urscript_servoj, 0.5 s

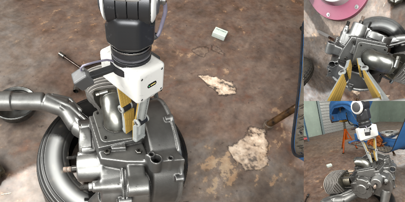R joints 37 102 68 -31 17 44, 356 -310 340, -15 -8 -99, 76 63 -16, 18. Camera 24 -275 871, 60 -11 -79, -4 -99 10
servoj([0.6514, 1.7800, 1.1799, -0.5481, 0.2970, 0.7597])
rq_move(222)

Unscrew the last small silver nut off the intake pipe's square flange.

servoj([0.6063, 1.7875, 1.1914, -0.8062, 0.2975, 1.6824])
rq_move(221)
